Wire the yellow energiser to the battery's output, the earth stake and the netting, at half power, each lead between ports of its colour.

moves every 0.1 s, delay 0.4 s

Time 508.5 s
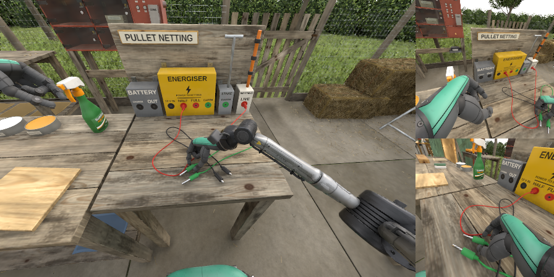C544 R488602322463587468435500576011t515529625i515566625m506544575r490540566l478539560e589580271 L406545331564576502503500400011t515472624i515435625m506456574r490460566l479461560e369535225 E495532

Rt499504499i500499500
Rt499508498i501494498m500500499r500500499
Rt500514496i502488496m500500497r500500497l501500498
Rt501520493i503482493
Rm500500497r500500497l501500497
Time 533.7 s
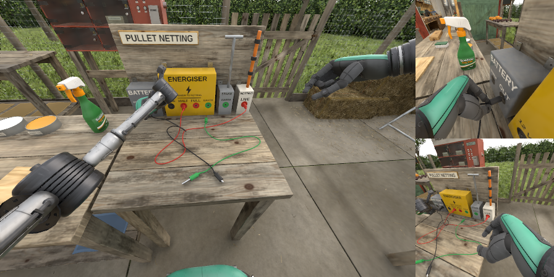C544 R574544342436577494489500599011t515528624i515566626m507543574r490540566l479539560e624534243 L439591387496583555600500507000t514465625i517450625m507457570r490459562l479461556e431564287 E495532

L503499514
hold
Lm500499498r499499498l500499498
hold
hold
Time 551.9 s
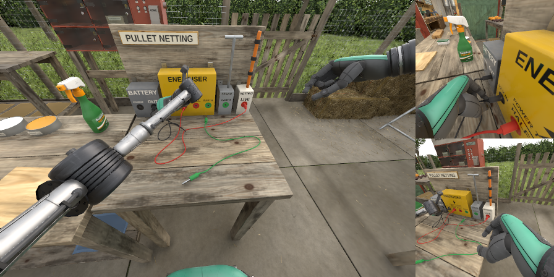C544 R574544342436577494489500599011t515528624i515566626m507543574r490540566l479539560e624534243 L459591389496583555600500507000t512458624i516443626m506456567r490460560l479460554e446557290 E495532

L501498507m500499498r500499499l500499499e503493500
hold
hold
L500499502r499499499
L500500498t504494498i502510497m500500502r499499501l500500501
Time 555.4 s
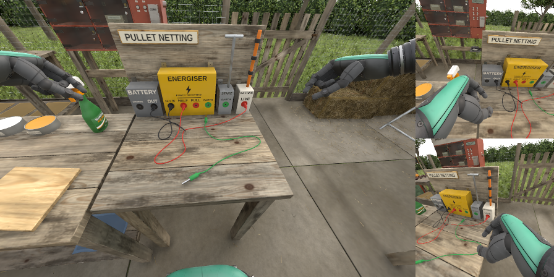C544 R574544342436577493489500599011t515528624i515566626m507543574r490540566l479539560e624534242 L415542334560578518528500404011t515472625i515434625m506457574r490460566l479461560e370544229 E495532

L493502496
L498500498499502500500
hold
L500500500500500500500
hold
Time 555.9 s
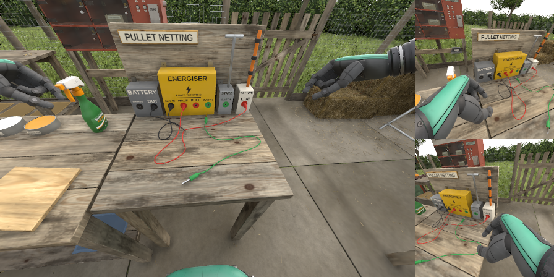C544 R574544342436577493489500599011t515528624i515566626m507543574r490540566l479539560e624534242 L406544328564577503503501400011t515472625i515434625m506457574r490460566l479461560e371549229 E495532

hold
B500501500
B500508500
B500521501
B500536501
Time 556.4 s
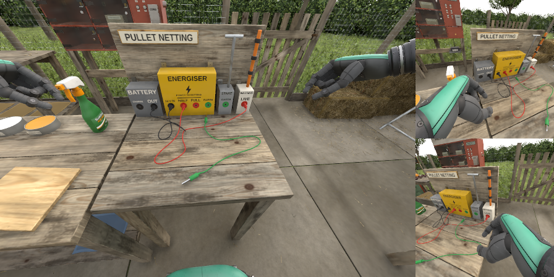C544 R574544342436577493489500599011t515528624i515566626m507543574r490540566l479539560e624534242 L406544328564577502503500400011t515472625i515434625m506457574r490460566l479461560e371548229 E495532

B499546501
B499549501
B499545501
B500536501
B500523501
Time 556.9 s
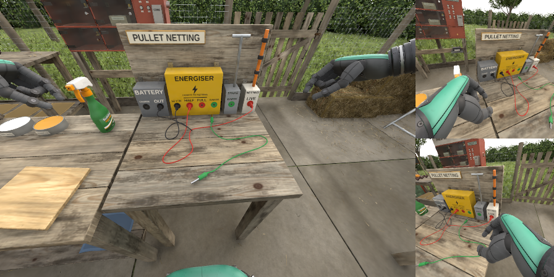C544 R574544342436577493489500599011t515528624i515566626m507543574r490540566l479539560e624534242 L406544328564577502503500400011t515472625i515434625m506457574r490460566l479461560e370548229 E495532

hold
hold
hold
hold
hold
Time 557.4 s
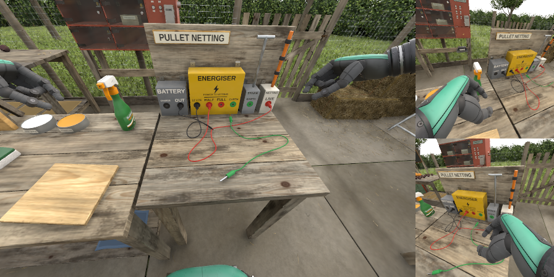C544 R574544342437577493489500599011t515528624i515566626m507543574r490540566l479539560e626534242 L406545328565576502503500400011t515472625i515434625m506457574r490460566l479461560e372548229 E495532

hold
hold
hold
R493504496500498500500
R484509492500496499500
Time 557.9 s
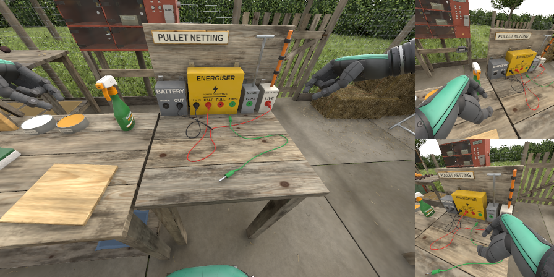C544 R574544342436577493489500599011t515528624i515566626m507543574r490540566l479539560e625534242 L406544328564577502503500400011t515472625i515434625m506457574r490460566l479461560e371548229 E495532

R476513489500494498500
R472516486501493497500
R467520484501492497500
R464523482501491497500
R462525481501491497500
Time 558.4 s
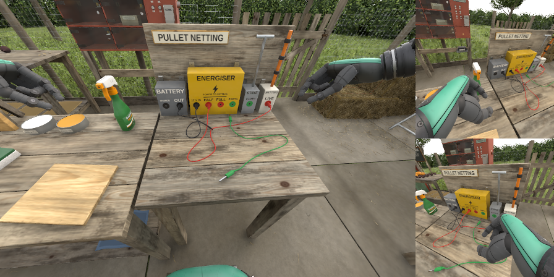C544 R568547339438578490484500599011t515528624i515566626m507543574r490540566l479539560e624534242 L406544328564577502503500400011t515472625i515434625m506457574r490460566l479461560e371548229 E495532

R463526482501492497500
R464528482501492497500
R464529482501492498500
R466530483501492498500
R467532484501491497500
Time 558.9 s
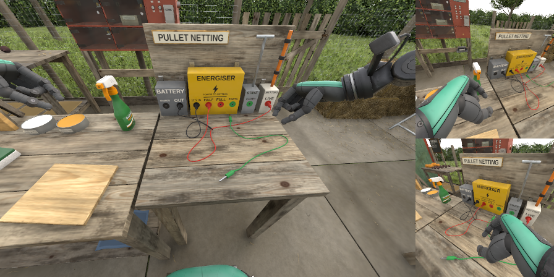C544 R549560329445581482469500595011t515528624i515566626m507543574r490540566l479539560e624535242 L406544328564577502503500400011t515472625i515434625m506457574r490460566l479461560e371548229 E495532

R470535485501491497500
R473537487502492498500
R479537489502492498500
R485533492502492497500
R491525495501494498500
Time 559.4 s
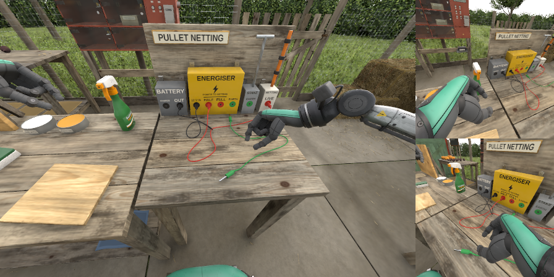C544 R531577320452584475454500589011t515528624i515566626m507543574r490540566l479539560e622543249 L406544328564577502503500400011t515472625i515434625m506457574r490460566l479461560e371548229 E495532

R495516497501495499500
R498507499
R500502500
hold
hold
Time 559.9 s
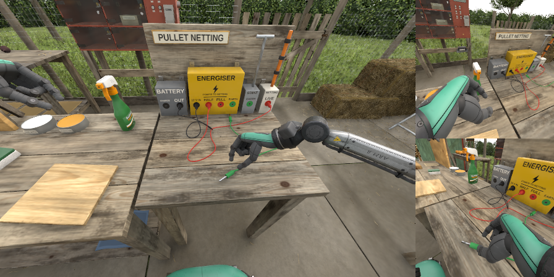C544 R524593316459586471443500582011t515528624i515566626m507543574r490540566l479539560e619551253 L406544328564577502503500400011t515472625i515434625m506457574r490460566l479461560e371548229 E495532

R498504497
R496510494500500499500
R496516494e500501500
R497519496
R498516499
R499511499
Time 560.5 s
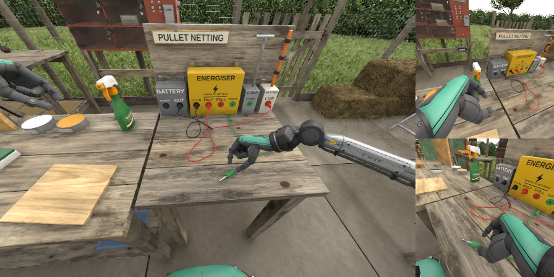C544 R523596315459587471442500582011t515528624i515566626m507543574r490540566l479539560e619552253 L406544328564577502503500400011t515472625i515434625m506457574r490460566l479461560e371548229 E495532

R500505500
hold
hold
hold
Rt499504500i500495500
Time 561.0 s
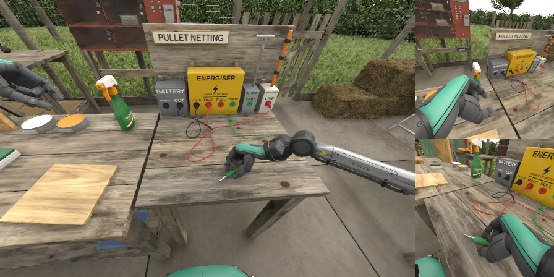C544 R522602314459587471442500582011t515528624i515565625m507543574r490540566l479539560e618553253 L406544328564577502503500400011t515472625i515434625m506457574r490460566l479461560e371548229 E495532

hold
Ri500494500
Rt500504500i501493500
Ri501493500
Rt500504500i501492499
Rt500504499i501493498l500500499
Rt500510496i502488495m500500497r500500498l500500498
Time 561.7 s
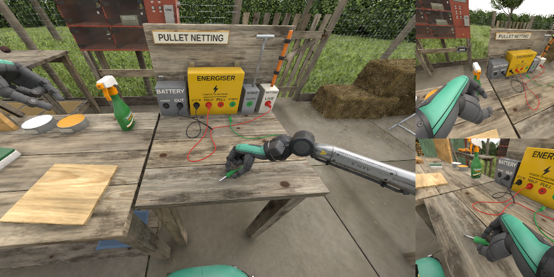C544 R522602315459587472442500582006t515531624i515561626m507543574r490540566l479539560e618553253 L406544328564577502503500400011t515472625i515434625m506457574r490460566l479461560e371549229 E495532

Rt501516494i503482492r500500497l501500497
Rt501517494m500500497r500500497
Rm500500497r500500497l501501497
Rm500500497r500500497
Rm500500497r500500497l500500498
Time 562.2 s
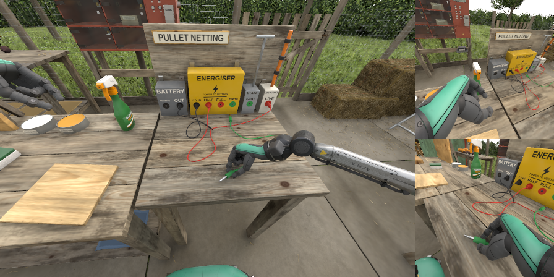C544 R522602315459587471442500582003t516533624i516557626m507543573r490540565l479539559e618553253 L406544328564577502503500400011t515472625i515434625m506457574r490460566l479461560e371548229 E495532

Rm500500497r500500497l500500498
hold
R501499500m500500497r500501497l500501498
R501493500
R502486502499503500500t501515496i502486495m500500497l500501498
R502482504499507500500t501510497i502491497r500501499
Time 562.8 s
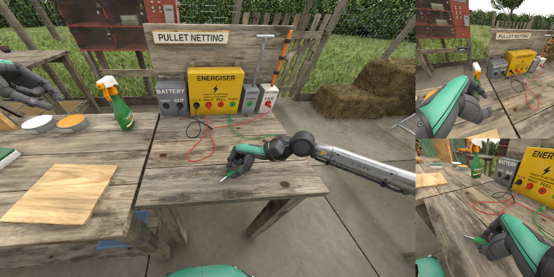C544 R522602315459587471442500582002t516533624i516557625m507544567r490540559l479540554e618553253 L406544328564577502503500400011t515472625i515434625m506457574r490460566l479461560e371548229 E495532

R504480507498511499500t501508498i501493498m500501498l500501499
R507478511497515498500r499502499
R509479515497518498500
R510482517497519499500
R512486519496519499500
